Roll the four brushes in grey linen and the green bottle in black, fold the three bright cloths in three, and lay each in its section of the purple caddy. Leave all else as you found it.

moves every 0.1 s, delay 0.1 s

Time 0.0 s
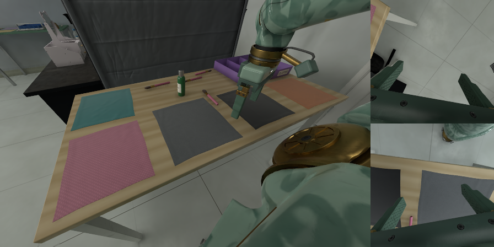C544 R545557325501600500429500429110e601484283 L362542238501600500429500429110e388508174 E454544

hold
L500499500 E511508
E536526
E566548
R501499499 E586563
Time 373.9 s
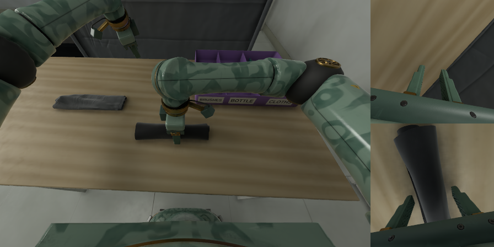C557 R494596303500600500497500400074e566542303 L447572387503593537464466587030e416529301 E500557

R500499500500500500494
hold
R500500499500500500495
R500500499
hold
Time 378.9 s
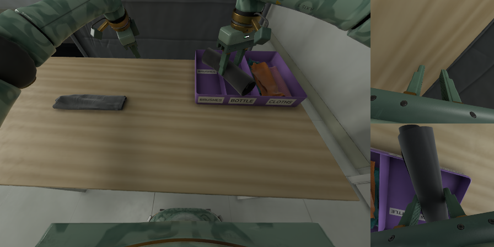C557 R539566347500600500409500459044e589518296 L447572387503593537464466587030e416529301 E500557

R522500524500515500500
R522499524501514500500
R522499524501514500500
R522500525500515500500
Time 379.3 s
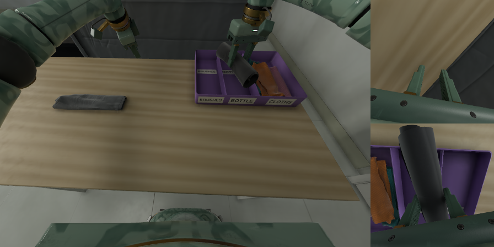C557 R551567359500600500402500483044e586519297 L447572387503593537464466587030e416529301 E500557

R522501526500515500500
R520501523501513500500
R512500514501508499500
hold
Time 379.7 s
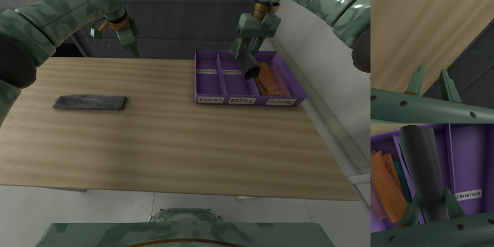C557 R560567368499600499400499502044e580520299 L447572387503593537464466587030e416529301 E500557

R500498500
hold
hold
hold
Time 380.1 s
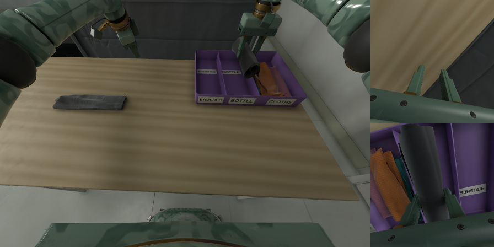C557 R561567370500600500400500504044e578521300 L447572387503593537464466587030e416529301 E500557

R499498499
R499498498
hold
hold
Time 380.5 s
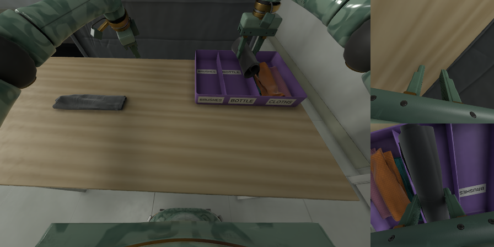C557 R561567369500600500400500504044e578521300 L447572387503593537464466587030e416529301 E500557

hold
hold
hold
hold
